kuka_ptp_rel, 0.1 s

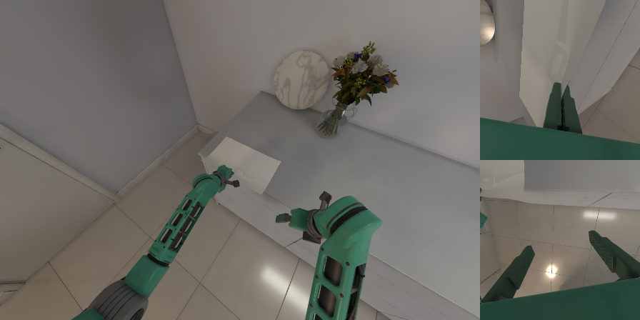R joints -18 -6 50 78 132 145 -53, 465 -43 1056, 11 20 -97, 31 -94 -16, 104. L joints 8 -21 39 73 20 -51 95, 582 299 898, 74 3 -67, -67 -2 -74, 1. Torso joints 398. Base. Head 34 55. Camera 260 40 1610, 48 31 -82, 55 -83 0

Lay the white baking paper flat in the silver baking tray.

R: PTP_REL {A1 0.03, A2 -0.05, A3 0.34, A4 -0.10, A5 -0.32, A6 0.42, A7 -0.33}
L: PTP_REL {A1 0.00, A2 -0.41, A3 2.00, A4 1.27, A5 1.05, A6 -3.89, A7 1.63}
L: GRIP(0.2)
